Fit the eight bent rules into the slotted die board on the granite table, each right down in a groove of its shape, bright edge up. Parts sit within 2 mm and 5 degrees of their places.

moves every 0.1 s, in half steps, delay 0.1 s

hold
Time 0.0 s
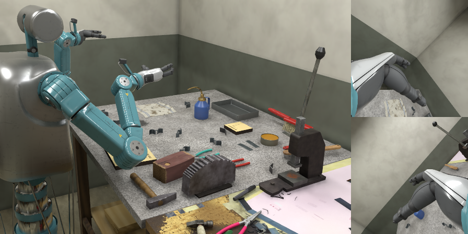C520 R482591642513492599599496487096t515488623i524605624m506606625e463644545 L410570718593509536537497407096t515512623i524395624m506394625e355631703

hold
Li501500500
Li502500500m501500500
Lm502500500
hold
hold
Li501500500
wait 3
Ri501500500
Ri502500500m501500500
Rm502500500
hold
hold
Ri501500500
hold
Ri500498501 Li500502501
R500506502493500495500t500505501i500491501m500494500 L501514504499500504500t500495501i500509501m500506500
R501514504482502489500t500511501i500486501m500488500 L503536508496502513500t500489501i500514501m500512500
R499524506466504479500t500512501i500488500m500488500 L508564509499508529500t500488501i500512500m500512500
R498534511455504473500t500513500i500490500m500488500e529466489 L512586508504516546500t500487500i500510500m500512500e439524502
R493546517444500467500t500512500i500489500m501488500e531458491 L514596502514524561500t500488500i500511500m500512500e424516509
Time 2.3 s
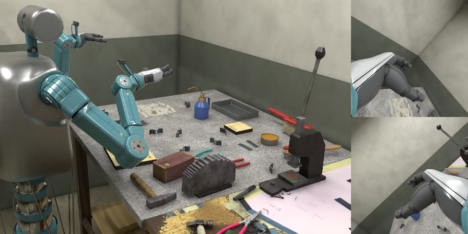C520 R482595643514507599598484487077t515500624i524590626m506594625e466640543 L411580719592522533533501406077t515500624i524410626m506406625e348636702

R489554522437496464500t500512500i500489500m501488500e530458499 L513596496521530567500t500488500i500511500m500512500e419506511
R486556523435492464500t500512500i500489500m500488500e530460507 L512592488527536566500t500488500i500511500m500512500e421498513
R482558525435488464500t500511500i500488500m500488500e527460516 L508584485529540564500t500489500i500512500m500512500e423490513
R472558529435480464500t500510500i500488500m500488500 L505576483533542562500t500490500i500512500m500512500e427480512
R465554532438474466500t500509500i500494500m500493500 L501570484536544559500t500491500i500506500m501507500e429474514
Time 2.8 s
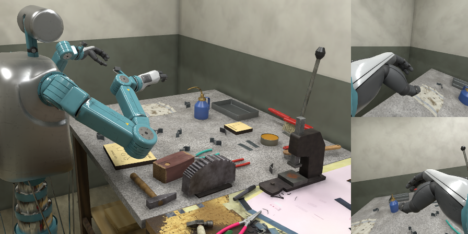C520 R478611648519554582587452511040t515518624i524572626m507574625e473629546 L413606717573566519494533406040t515482624i524428626m506426625e328634705

R457552534440468465500t500508500i500496500m500495500 L499566482538548557500t500492500i500504500m501505500
R449550537442464467500t500503500m500496500 L497562482539550552500t500497500m500504500
R445542537448460468500m500499500 L495554483540548546500m500501500
R441532536457458471500t500505499i500497499m500497499 L495548485539546540500t500495499i500503499m500503499
R448522531468462477500t500502500i500500499m500499500 L496538487534540533500t500498500i500500499m500501500
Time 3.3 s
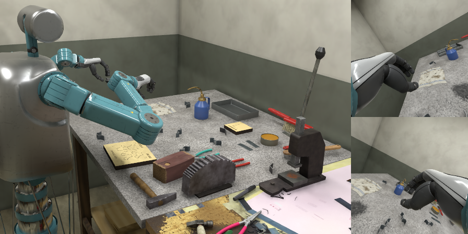C520 R466625657520583552560448561026t515526625i524566626m507567625e477622557 L412623712544587523440548436026t515474625i524434626m507433625e313626708

R457514523477470484500i500501500 L497528492526530524500i500499500
R474508514486480490500e505480517 L497514494516518513500
L500506498507508507500
R498500500
L500500500500500500500
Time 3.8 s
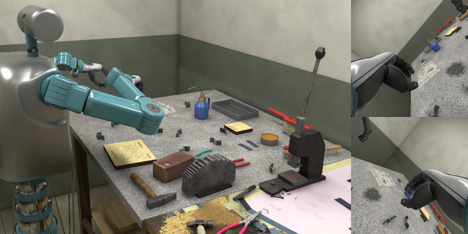C520 R458628661520588542541453578024t515527625i524567625m507566625e478618562 L411628711536588530422546457024t515473625i524433625m507434625e310623709

hold
B500499499
B500492493
B499479481
B498466469
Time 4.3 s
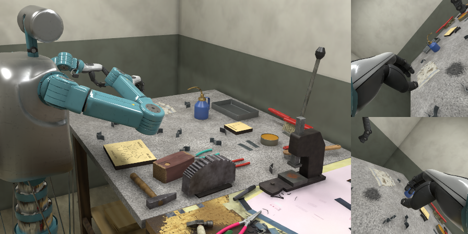C520 R460628658520588542542453578024t515527625i524567625m507566625e480618556 L413628709536588530422546458024t515473625i524433626m506434625e315623707

B496454458
L504498497 B495445451
B495440446
B495439444
B495440445
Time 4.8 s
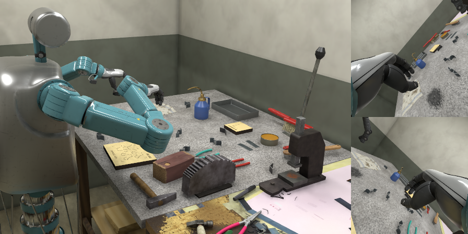C520 R487628615527588538555453569024t515527625i524567625m507566625e488618508 L450628673541588523416546473024t515473625i524433626m506434625e354623687

B495445449
B496452456
B497463466
B499475477
B500489489
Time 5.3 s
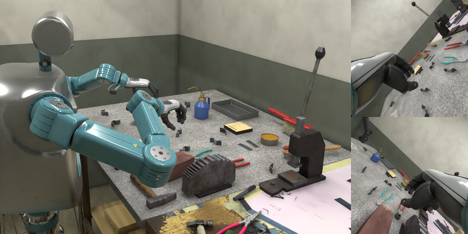C520 R504628570533588534566453559024t515527625i524567625m507566625e488618469 L477628634544588516412546487024t515473625i524433626m506434625e383623667

B502493493
B505486486
B509472473
B512459461
B515449453
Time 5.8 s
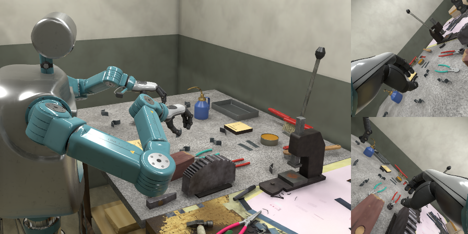C520 R511628554536588531569453555024t515527625i524567625m507566625e489618452 L489628620545588513412546493024t515473625i524433626m506434625e400623656

B516444447
B517441444
B517441444
B516445448
B514452454
